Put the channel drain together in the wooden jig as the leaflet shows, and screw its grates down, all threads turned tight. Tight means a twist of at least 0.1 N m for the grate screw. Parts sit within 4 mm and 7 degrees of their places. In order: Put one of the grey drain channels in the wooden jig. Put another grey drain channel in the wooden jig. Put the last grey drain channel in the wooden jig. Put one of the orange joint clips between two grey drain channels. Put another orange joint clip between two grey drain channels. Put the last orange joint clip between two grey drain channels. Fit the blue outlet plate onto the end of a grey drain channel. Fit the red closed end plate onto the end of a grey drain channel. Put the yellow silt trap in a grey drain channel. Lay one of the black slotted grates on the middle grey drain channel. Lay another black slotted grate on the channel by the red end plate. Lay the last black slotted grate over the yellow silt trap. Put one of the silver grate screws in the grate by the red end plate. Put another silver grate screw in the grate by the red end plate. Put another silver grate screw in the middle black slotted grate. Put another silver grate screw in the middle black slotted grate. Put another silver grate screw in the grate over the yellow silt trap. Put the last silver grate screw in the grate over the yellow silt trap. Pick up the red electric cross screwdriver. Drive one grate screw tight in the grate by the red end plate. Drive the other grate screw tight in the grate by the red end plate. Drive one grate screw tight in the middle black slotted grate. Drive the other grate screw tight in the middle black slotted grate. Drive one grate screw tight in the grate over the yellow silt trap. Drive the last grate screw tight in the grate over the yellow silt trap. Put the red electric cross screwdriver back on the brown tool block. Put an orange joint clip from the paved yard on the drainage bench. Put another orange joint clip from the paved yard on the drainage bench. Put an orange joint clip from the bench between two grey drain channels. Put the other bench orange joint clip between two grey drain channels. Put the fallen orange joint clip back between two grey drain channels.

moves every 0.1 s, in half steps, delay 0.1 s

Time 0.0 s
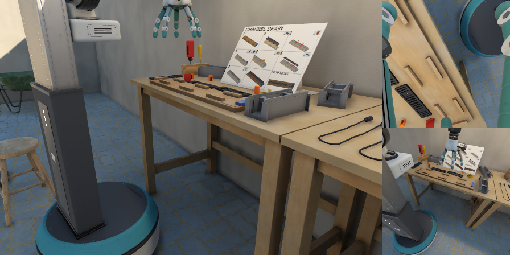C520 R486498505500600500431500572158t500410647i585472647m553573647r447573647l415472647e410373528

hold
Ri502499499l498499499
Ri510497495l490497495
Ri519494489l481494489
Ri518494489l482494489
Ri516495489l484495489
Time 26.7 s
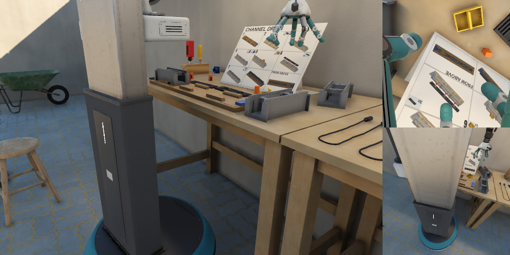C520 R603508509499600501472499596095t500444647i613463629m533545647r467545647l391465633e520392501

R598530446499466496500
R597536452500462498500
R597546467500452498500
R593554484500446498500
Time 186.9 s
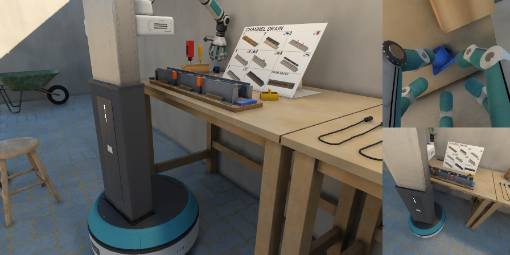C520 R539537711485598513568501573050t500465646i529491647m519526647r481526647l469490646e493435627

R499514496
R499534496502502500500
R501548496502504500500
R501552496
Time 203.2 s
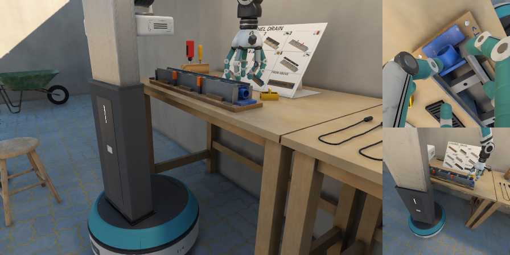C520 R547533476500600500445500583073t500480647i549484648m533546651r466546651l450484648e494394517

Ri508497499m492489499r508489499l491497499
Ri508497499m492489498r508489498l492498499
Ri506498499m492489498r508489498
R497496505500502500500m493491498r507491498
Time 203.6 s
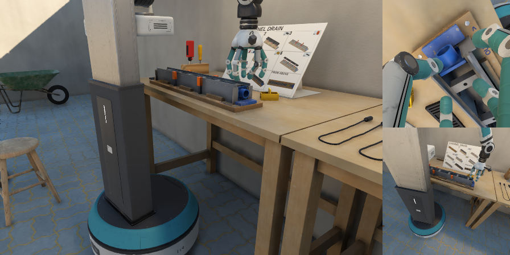C520 R547533476500600500445500583052t500480647i558481647m524533650r476533650l441481647e494394517

R494492518500510500500m494492499r506492499l499499500
R489486536500518500500m494492498r506493499
R482482560500530500500m495492498r505493498
R478482582500540500500m495493498r505492498
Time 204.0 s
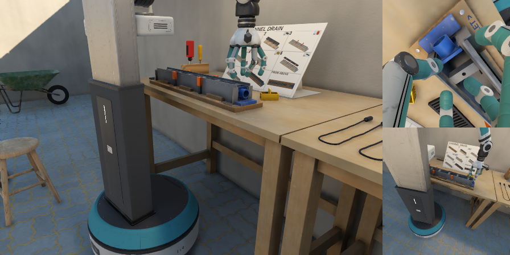C520 R545530484500600500457500590036t500480647i560480647m517523648r483524648l440480647e492389522

R475488597500548500500r504494499
R475494603500552500500r503496499
R477500597500548500500
R480502584502540500500m499499500
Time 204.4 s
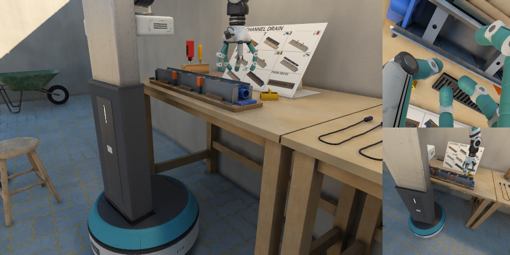C520 R540529506500600499493501600028t500480647i560480647m514519647r487518647l440480647e489383533

R487502561502528501500
R492500541500518502500
R495500520
R499500504502502500500
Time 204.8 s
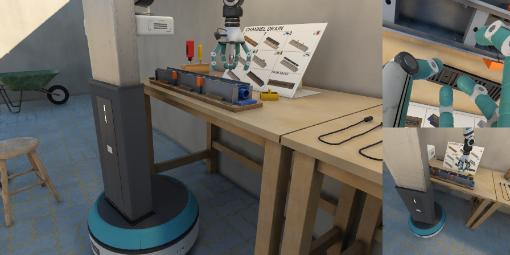C520 R539530515499600499508501600027t500480647i560480647m513518647r487518647l440480647e489381537

hold
R498498500
B499500500
B492498500
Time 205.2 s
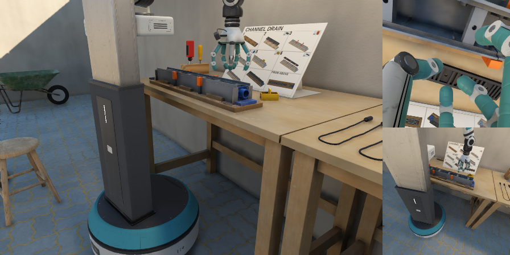C520 R539530515500600500508500600027t500480647i560480647m513518647r487518647l440480647e488381537

B479494500
B465489500
B454486500
B447485500
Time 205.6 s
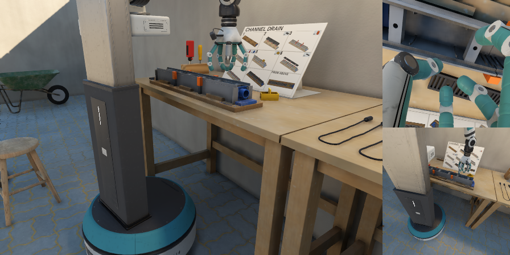C520 R532529503500600500508500600027t500480647i560480647m513518647r487518647l440480647e481381524

B446485500
B451486500
B460488500
B471491500
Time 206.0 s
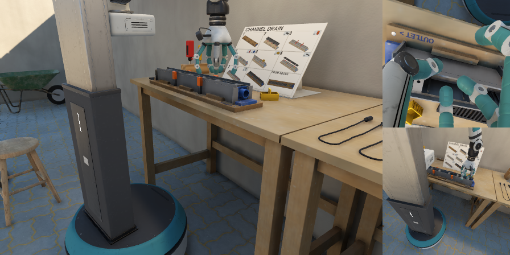C520 R520529482500600501508499600027t500480647i560480647m513518647r487518647l440480647e470381504

B485496500
hold
hold
hold
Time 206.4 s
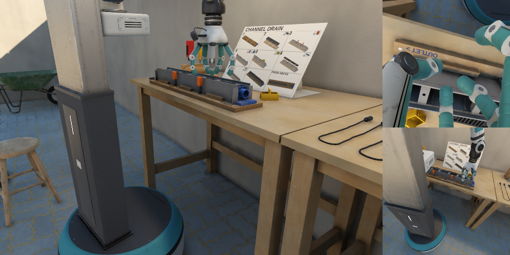C520 R519530480500600500508500600027t500480647i560480647m513518647r487518647l440480647e468381501

hold
hold
hold
hold
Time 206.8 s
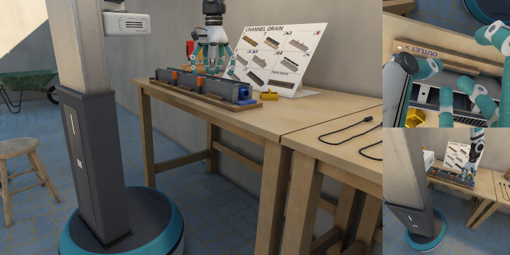C520 R518530480500600501508500600027t500480647i560480647m513518647r487518647l440480647e468381501

hold
R497498521500510500500
R495498545500522500500
R493500570500532500500
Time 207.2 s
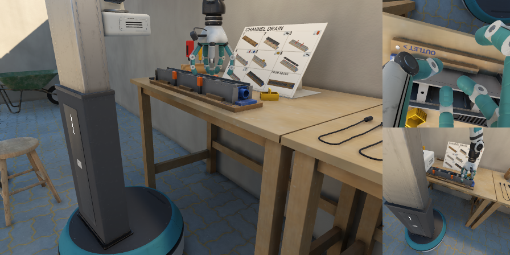C520 R518529484500600500516500599027t500480647i560480647m513518647r487518647l440480647e468380503

R490500591500542500500
R486502607500552500500
R484502614500556500500
R480504617500556500500
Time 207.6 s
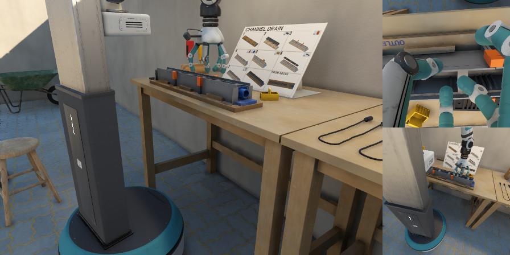C520 R516530503500600500546500589027t500480647i560480647m513518647r487518647l440480647e468379511

R478504615502556500500
R475504614502558500500
R475502614502558500500
R474502616502558500500
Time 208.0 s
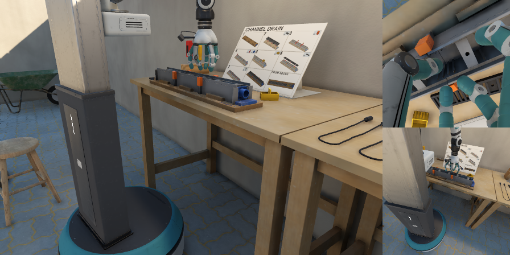C520 R511531532500600499583500556027t500480647i560480647m513518647r487518647l440480647e466377527

R474502616502558500500
R473500614502558501500
R473498614502558501500
R473498614502558500500
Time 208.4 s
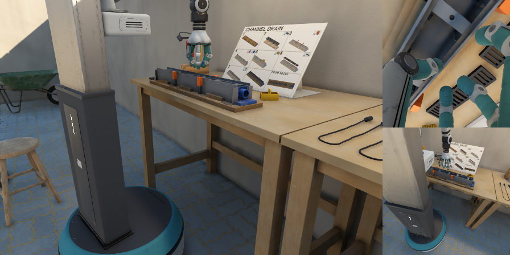C520 R506531558500600499599500515027t500480647i560480647m513518647r487518647l440480647e464378540

R473500614502556500500
R475500614502556500500
R475500614502556501500
R475502614502554501500
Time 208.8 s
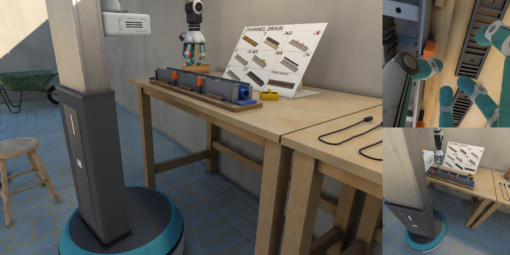C520 R501532580500600499597499478027t500480647i560480647m513518647r487518647l440480647e461380550

R475504612502552500500
R473508612502550500500
R472512610502546501500
R474516600502542501500
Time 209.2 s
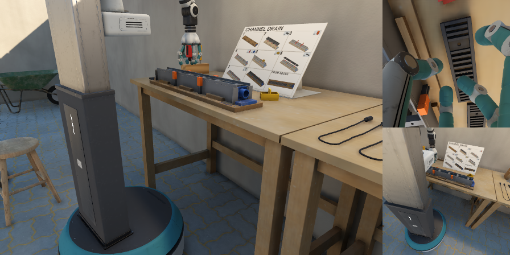C520 R495534609500600499579500439027t500480647i560480647m513518647r487518647l440480647e458386566

R477516586502536500500
R483512564502526500500
R490506540502516500500
R494502518502508500500
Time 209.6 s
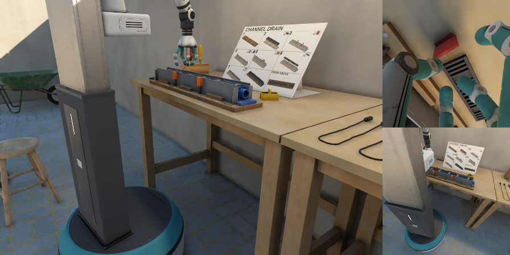C520 R491537624500600499565499424027t500480647i560480647m513518647r487518647l440480647e457392574

hold
hold
hold
hold
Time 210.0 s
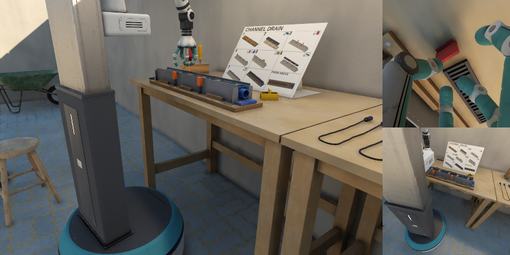C520 R491537625500600500564500423027t500480647i560480647m513518647r487518647l440480647e457392575

R501498496
R502498493
hold
hold
hold
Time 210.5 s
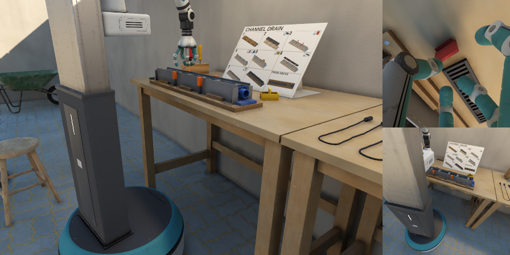C520 R491537625500600500564500423027t500480647i560480647m513518647r487518647l440480647e457392574

R501520496
R501540496500500502500
R501550496
R501550496
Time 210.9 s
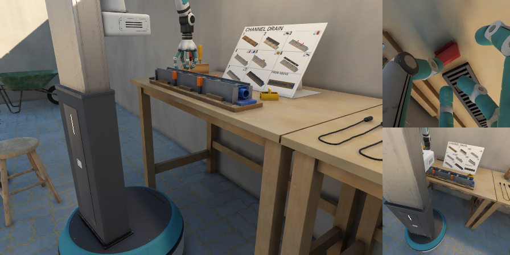C520 R491545624499600500564500423027t500480647i560480647m513518647r487518647l440480647e460397578

R499542496
R500530498
R499516496
hold
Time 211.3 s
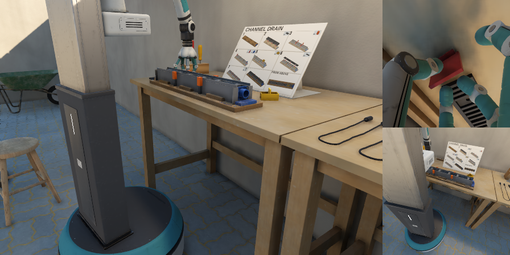C520 R491552624499600500564500423027t500480647i560480647m513518647r487518647l440480647e462402581

hold
hold
Rt500505500m498497500r502497500
hold
Rt500505500
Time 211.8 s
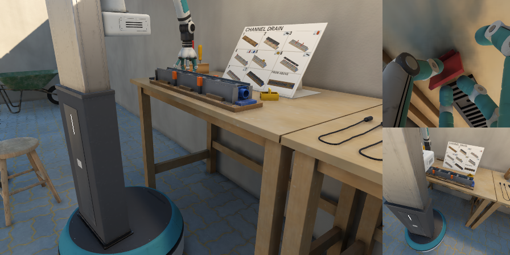C520 R491552624500600500564500423022t500483647i560480647m512516647r488516647l440480647e462402581

Rt500505500m498497500r502497500
Rt500505500
Rt500505500m498497500r502497500
Rt500505500
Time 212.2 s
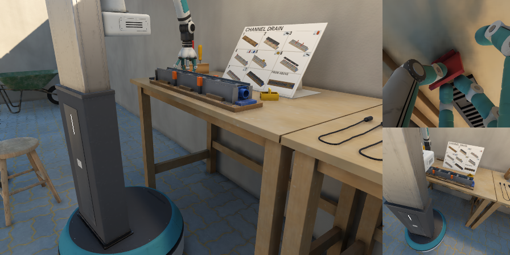C520 R491552624500600500564500423014t500489647i560480647m510514647r490514647l440480647e462402581

Rt500503500m498497500r502497500
hold
Rm498497500r502497500
Rt500501499m497496499r502497499
Rm497496498r502497499
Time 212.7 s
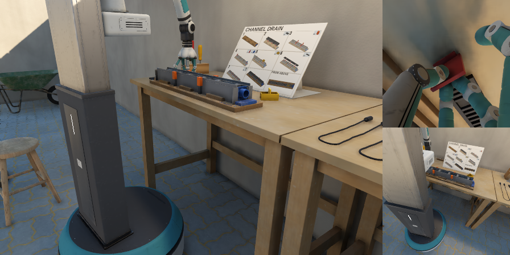C520 R491552624500600500564500423008t500491647i560480647m508511647r492511647l440480647e462402581

Rm496495497r503496499
hold
Rt500503499
Rt500504498
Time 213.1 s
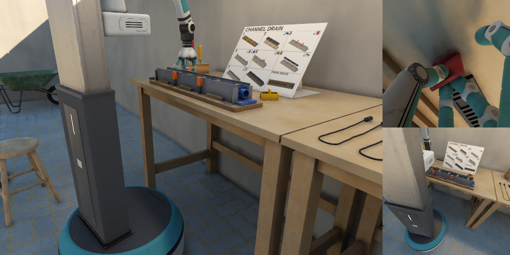C520 R491552624500600500564500423006t500490647i560480647m507509647r493509647l440480647e462402581

Rr502498498
Rt500505498
hold
hold
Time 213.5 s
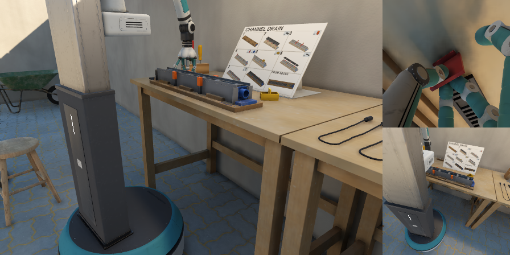C520 R491552624500600500564500423005t500491647i560480647m507509647r493510647l440480647e462402581

R501496498
R501492498
R500486498
R499480496
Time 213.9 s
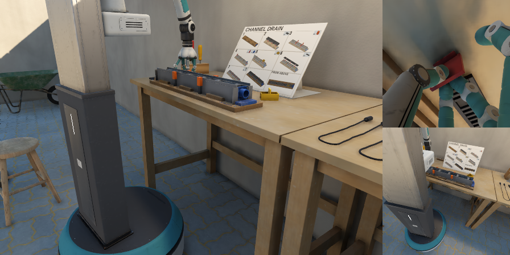C520 R491551624500600500564500423005t500492647i560480647m507509647r493510647l440480647e462401580

R497466497
R493448496
R479424491500502500500
R465406486500504500500
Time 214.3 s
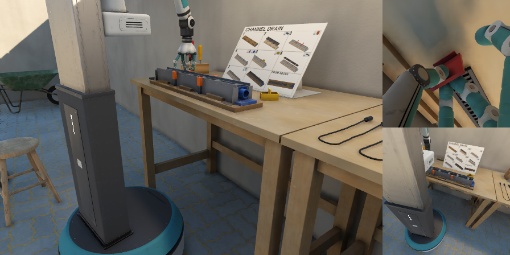C520 R490542624500600500564500423005t500492647i560480647m507509647r493510647l440480647e457393575

R447402478500504500500
R431410472498506500500
R415430468498510500500
R404456465500510502500
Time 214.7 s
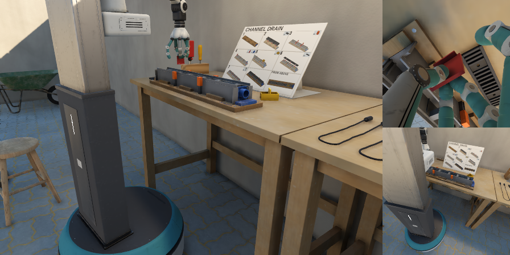C520 R477522619500600500560500420005t500492647i560480647m507509647r493510647l440480647e444378562

R411494467500510502500
R427526471499508502500
R456540482
R481538490500502500500
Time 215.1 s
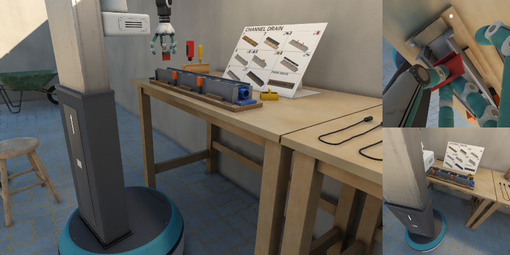C520 R459523613500600500555500417005t500492647i560480647m507509647r493510647l440480647e438376561

R494522493
hold
hold
R500498498
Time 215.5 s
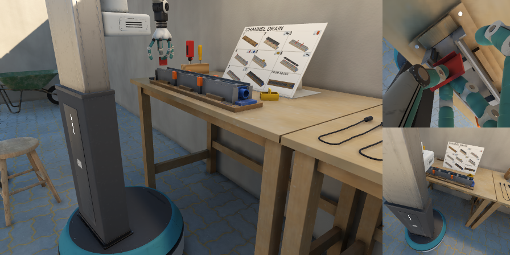C520 R457527613500600500555500416005t500492647i560480647m507509647r493510647l440480647e438377563

hold
hold
R500506498503500497500
R498514499506500492500
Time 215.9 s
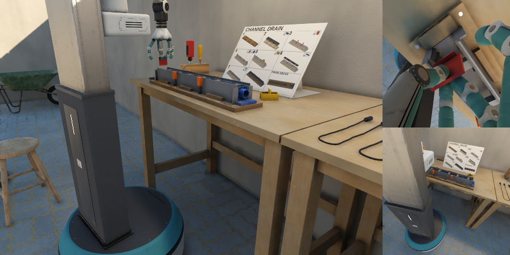C520 R457527613500600500555500416005t500492647i560480647m507509647r493510647l440480647e438377564

R495514497508502492500
R494512500508502492500
R495510497505500495500
R499508496
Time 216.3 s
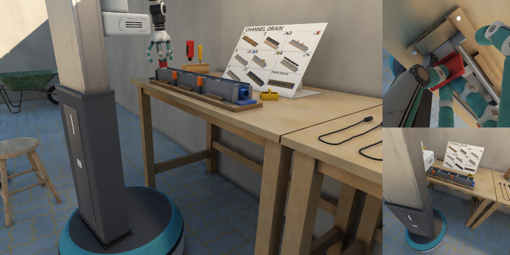C520 R456531613506600505554501416005t500492647i560480647m507509647r493510647l440480647e437378565

R501506498
R500506498
R497502497
R497500495
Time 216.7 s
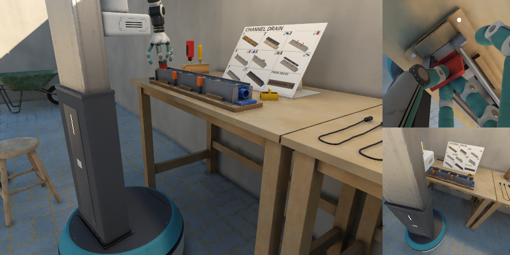C520 R456532613506600505554501416005t500492647i560480647m507509647r493510647l440480647e437379566

R499500494499500502500
R501500496498500507500
R504500499494500510500
R504500501492500510500
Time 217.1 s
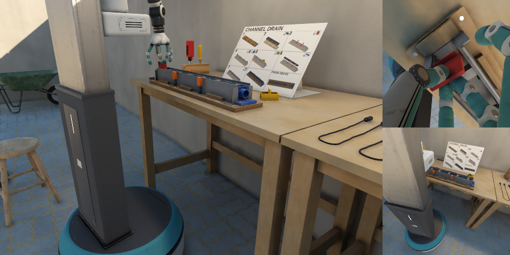C520 R456533613503600504554502416005t500492647i560480647m507509647r493510647l440480647e439379567

R504502501494500510500
R502502500498500507500
R502504500
R501504498
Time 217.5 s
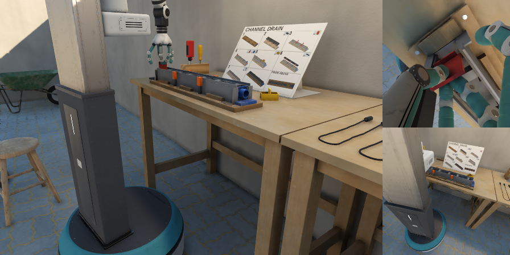C520 R457533613497600500554502416005t500492647i560480647m507509647r493510647l440480647e441381569

R501506498
R501506498
R502510500
R500514498
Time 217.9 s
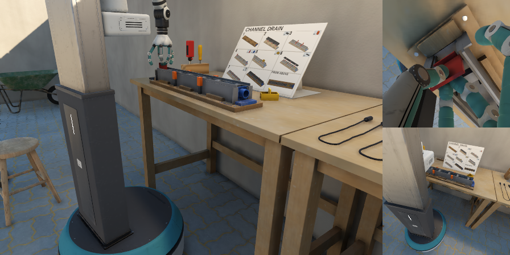C520 R457535614497600500554502416005t500491647i560480647m507509647r493510647l440480647e441382570

R499518496
R499522496
R501522498
R501520498500500500500
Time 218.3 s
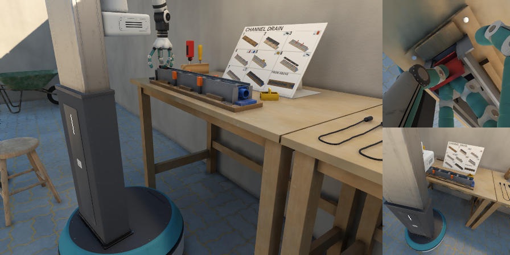C520 R457540613497600500554502416005t500492647i560480647m506509647r493510647l440480647e443385574

R500516498
R500512498
R500508498
R500504498
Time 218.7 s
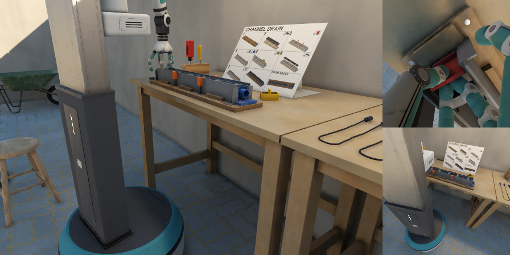C520 R457544613497600500554501416005t500492647i560480647m506510647r493510647l440480647e444387576

hold
R500500498
hold
hold
